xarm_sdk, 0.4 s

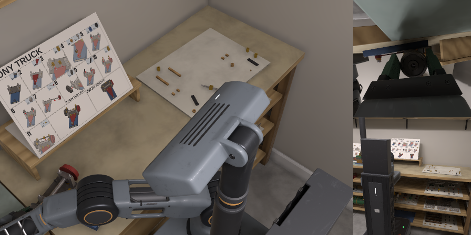R 480 321 47, 22 -79 -57, 96 26 0, 60. Base. Camera -219 485 1186, 43 -49 -76, -75 -66 0
arm.set_servo_cartesian([479.9, 321.0, 47.0, -180.0, 55.4, 105.4])
arm.set_gripper_position(546)
base.move(0.0, 0.0, 0.0)

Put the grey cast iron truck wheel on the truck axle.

arm.set_servo_cartesian([480.2, 320.2, 45.4, -179.8, 55.6, 105.4])
arm.set_gripper_position(455)
